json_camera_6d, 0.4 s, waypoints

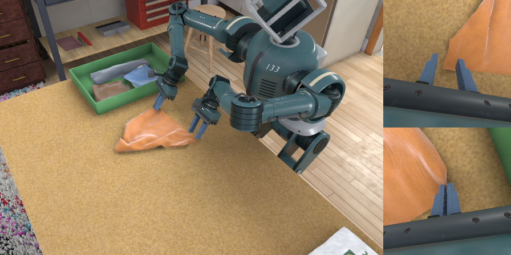R -148 -90 1509, -46 76 45, -41 -63 66, 3. L 13 20 1358, -42 82 39, -55 -57 61, 34. Base. Camera 999, 1 -73 -69
{"right": {"position": [-0.148, -0.090, 1.509], "rotation": [-0.789, -0.117, -0.603, -0.408, -0.635, 0.656], "gripper": 0.003}, "left": {"position": [0.013, 0.020, 1.358], "rotation": [-0.721, -0.034, -0.693, -0.555, -0.571, 0.606], "gripper": 0.034}, "base": [0.000, 0.000, 0.000]}

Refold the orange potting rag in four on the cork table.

{"right": {"position": [-0.148, -0.090, 1.509], "rotation": [-0.789, -0.116, -0.604, -0.408, -0.635, 0.656], "gripper": 0.004}, "left": {"position": [0.006, 0.038, 1.388], "rotation": [-0.723, -0.042, -0.690, -0.542, -0.584, 0.604], "gripper": 0.034}, "base": [0.000, 0.000, 0.000]}
